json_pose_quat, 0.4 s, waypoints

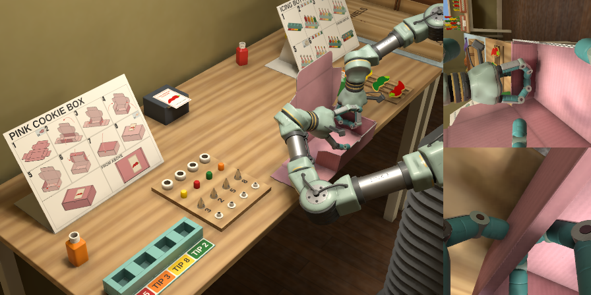R 535 -39 25, 1 -6 -100, -13 99 -6, 5, tips 0 -16 132, 6 5 130, -6 5 130. L 455 121 139, -15 -91 -40, -56 41 -72, 120, tips 0 68 147, 58 -33 147, -62 -32 146. Base. Camera -359 1406 1123, 59 -56 -59, -68 -73 1
{"right": {"position": [0.535, -0.039, 0.025], "rotation": [0.002, -0.064, 0.998, -0.028], "gripper": 0.005, "thumb": [0.000, -0.016, 0.132], "index": [0.006, 0.005, 0.130], "middle": [-0.006, 0.005, 0.130]}, "left": {"position": [0.455, 0.121, 0.139], "rotation": [0.224, 0.210, -0.809, 0.502], "gripper": 0.120, "thumb": [0.000, 0.068, 0.147], "index": [0.058, -0.033, 0.147], "middle": [-0.062, -0.032, 0.146]}, "base": [0.000, 0.000, 0.000]}

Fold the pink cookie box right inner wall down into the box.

{"right": {"rotation": [0.002, -0.064, 0.998, -0.030], "gripper": 0.001, "thumb": [0.000, -0.002, 0.122], "index": [-0.010, -0.006, 0.116], "middle": [0.009, -0.006, 0.116]}, "left": {"position": [0.419, 0.074, 0.144], "rotation": [0.162, -0.037, -0.907, 0.387], "gripper": 0.119, "index": [0.057, -0.033, 0.147], "middle": [-0.058, -0.034, 0.147]}}
